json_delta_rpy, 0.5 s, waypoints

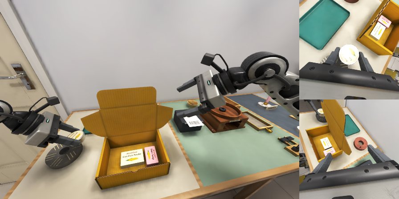R 415 -179 245, 48 60 -64, 88 -33 35, 110. L 435 223 113, 24 -53 -82, -91 -41 0, 57. Base. Camera 129 -15 429, 85 -15 -50, -17 -99 0

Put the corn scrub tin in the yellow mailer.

{"right": {"position": {"x": 0.0, "y": -0.1, "z": 0.0}}, "left": {"position": {"x": -75.8, "y": -81.5, "z": 22.9}, "rotation": {"roll": 0.2, "pitch": 0.5, "yaw": -4.9}, "grip": 0.48}}
